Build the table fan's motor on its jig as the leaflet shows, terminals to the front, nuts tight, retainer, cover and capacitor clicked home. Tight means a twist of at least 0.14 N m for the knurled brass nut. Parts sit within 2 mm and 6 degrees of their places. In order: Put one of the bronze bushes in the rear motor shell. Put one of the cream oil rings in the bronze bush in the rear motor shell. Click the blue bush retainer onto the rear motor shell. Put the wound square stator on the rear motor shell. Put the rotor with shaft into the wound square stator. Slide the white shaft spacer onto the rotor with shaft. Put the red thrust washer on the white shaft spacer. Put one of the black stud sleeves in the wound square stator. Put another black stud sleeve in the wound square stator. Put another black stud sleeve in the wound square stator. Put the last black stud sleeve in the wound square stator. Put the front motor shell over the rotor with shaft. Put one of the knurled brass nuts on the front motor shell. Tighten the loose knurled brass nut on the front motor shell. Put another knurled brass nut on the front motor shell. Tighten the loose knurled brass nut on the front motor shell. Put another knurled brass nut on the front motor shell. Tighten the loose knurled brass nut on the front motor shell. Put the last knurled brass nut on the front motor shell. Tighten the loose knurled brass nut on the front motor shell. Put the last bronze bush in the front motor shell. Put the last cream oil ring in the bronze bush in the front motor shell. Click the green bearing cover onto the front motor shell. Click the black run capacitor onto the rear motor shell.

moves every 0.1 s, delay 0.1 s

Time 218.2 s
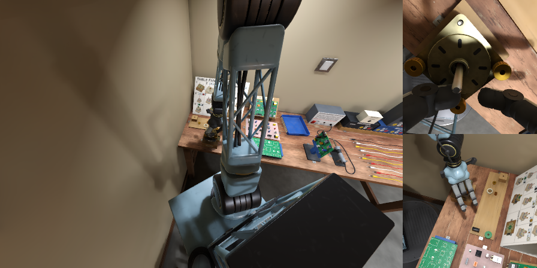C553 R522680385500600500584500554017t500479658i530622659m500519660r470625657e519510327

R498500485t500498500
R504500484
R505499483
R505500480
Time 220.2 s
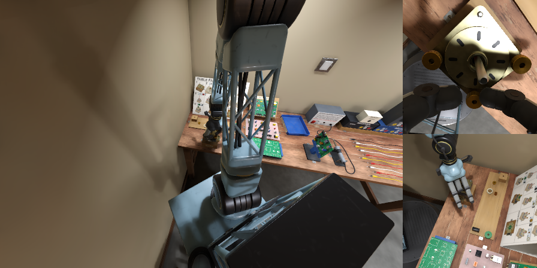C553 R520680380500600500584499554020t500479657i530622659m500522661r470625657e520509324

R504501481m500495499
R508501491m500493498
R513500504m500493498
R511500513m500498500
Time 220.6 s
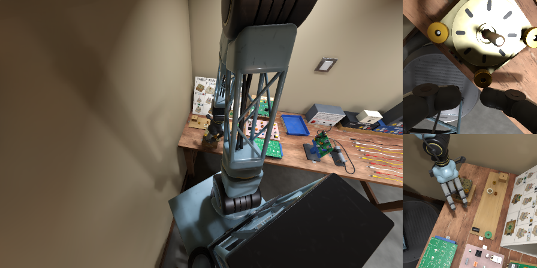C553 R523680374500600500584499554019t500478657i530622659m500520660r470625657e522508321

R503500515m500501500
R496500516
R494500518
R496501520
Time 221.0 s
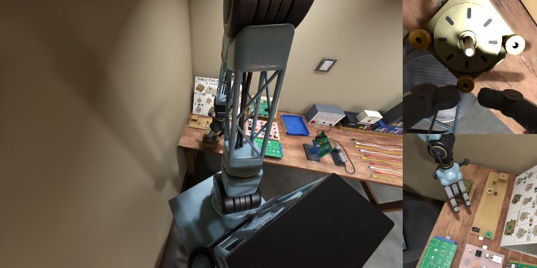C553 R525680379500600500584500554020t500476658i530622659m500519660r470625657e522509325

R497501519t500504499
R492501510t500506498
R487501497t500507498
R489500487t500502500
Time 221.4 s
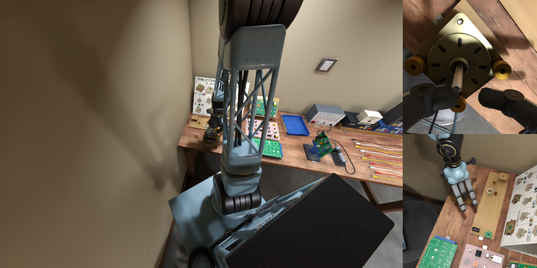C553 R522680385500600500584500554019t500477658i530622659m500520660r470625657e520510328

R497500484
R504500484
R506499483t500499500
R506500480
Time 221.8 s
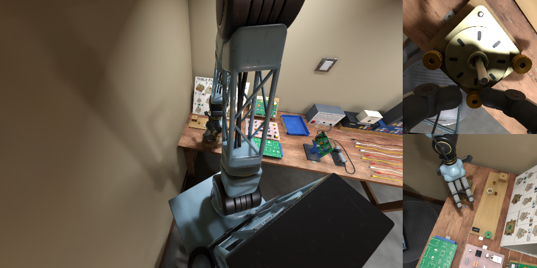C553 R520680380500600500584499554020t500479658i530622659m500522661r470625657e519509324

R505501481m500494499
R508501492m500492498
R513500503m500495499
R511501506m500499500
